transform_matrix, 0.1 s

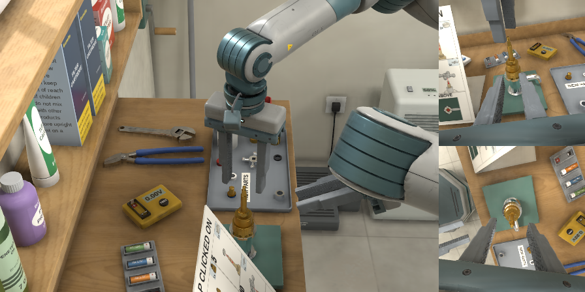R 676 63 1057, 0 0 -100, 98 -22 0, 54. L 565 45 1010, 90 14 -42, 16 -99 0, 26. Base. Camera 554 852 1775, 16 -76 -62, -98 -20 -1
right matrix: 0.218 0.976 -0.002 0.676 0.976 -0.218 -0.004 0.063 -0.004 -0.001 -1.000 1.057; gripper: 0.054
left matrix: 0.416 0.156 0.896 0.565 0.070 -0.988 0.140 0.045 0.907 0.004 -0.422 1.010; gripper: 0.026
base: 0.000 0.000 0.000

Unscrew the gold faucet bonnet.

right matrix: 0.217 0.976 -0.002 0.677 0.976 -0.217 -0.004 0.063 -0.005 -0.001 -1.000 1.010
left matrix: 0.416 0.156 0.896 0.566 0.069 -0.988 0.141 0.045 0.907 0.003 -0.422 1.010
